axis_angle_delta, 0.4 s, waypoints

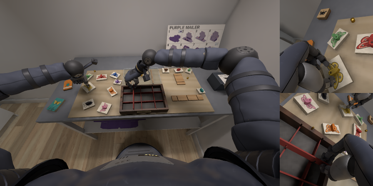R 500 13 66, 3 -9 -100, 8 99 -9, 0, tips 15 39 124, 23 52 126, 7 53 125, -10 42 56, -22 42 51. L 553 324 56, 0 -1 -100, -71 -70 1, 14, tips 15 -26 124, 15 -66 126, 6 -44 74, -10 -40 66, -21 -39 60. Base. Camera 123 -4 524, 58 -4 -81, -6 -100 0

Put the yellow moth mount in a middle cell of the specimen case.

right position: -0.1 0.2 -0.5; rotation: 0.04 0.59 0.80 4.1; thumb: 0.2 1.5 -0.6; index: -0.2 -0.8 -0.3; middle: -0.1 -0.7 -0.3; ring: 0.0 0.0 0.1; little: 0.0 0.0 0.0
left position: 0.0 0.0 0.0; gripper: 1.4; index: 0.0 0.0 0.0; middle: 0.0 0.0 0.0; ring: 0.0 0.1 0.0; little: 0.1 0.0 0.0
base: 0.0 0.0 0.0
